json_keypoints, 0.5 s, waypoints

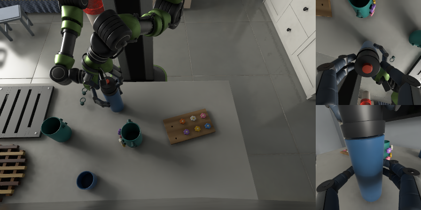R 420 -46 841, 63 75 -17, 77 -64 0, 54, tips 0 -36 145, 12 35 146, -12 35 146. L 424 -46 949, -1 1 -100, 25 -97 -1, 55, tips 0 36 145, 12 -36 146, -12 -37 147. Base. Camera 789 123 1501, -45 2 -89, 2 100 2
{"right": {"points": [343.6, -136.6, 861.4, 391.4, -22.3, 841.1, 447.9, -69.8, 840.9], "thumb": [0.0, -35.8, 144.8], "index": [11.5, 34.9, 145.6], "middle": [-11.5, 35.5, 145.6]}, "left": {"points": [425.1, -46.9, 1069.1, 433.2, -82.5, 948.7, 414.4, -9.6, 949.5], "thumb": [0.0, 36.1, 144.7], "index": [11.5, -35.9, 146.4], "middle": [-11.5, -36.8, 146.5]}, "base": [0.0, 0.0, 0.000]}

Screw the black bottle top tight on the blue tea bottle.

{"right": {"points": [343.7, -136.6, 861.6, 397.2, -27.1, 841.4, 442.4, -65.1, 841.2], "thumb": [0.0, 5.6, 129.2], "index": [11.5, -0.1, 133.1], "middle": [-11.5, -0.6, 132.3]}, "left": {"points": [424.1, -46.0, 1069.4, 441.2, -66.3, 949.2, 405.7, -24.8, 949.5], "thumb": [0.0, 29.2, 145.2], "index": [11.5, -29.8, 146.5], "middle": [-11.5, -32.9, 146.6]}, "base": [0.0, -0.1, 0.000]}
